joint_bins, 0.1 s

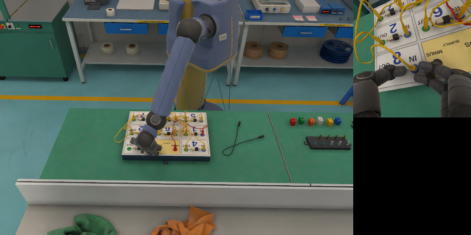R joints -47 136 -48 74 -8 76 83, 380 -955 61, -45 32 -84, 84 48 -27, 19, tips 0 -23 159, 15 22 160, -15 14 157. Torso joints 554. Base. Camera 1166 -1550 1194, -50 53 -68, 71 70 2

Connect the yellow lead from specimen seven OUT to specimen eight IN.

128 128 128 128 128 128 128 38 128 128 128 128 128 128 128 130 128 128 128 128 128
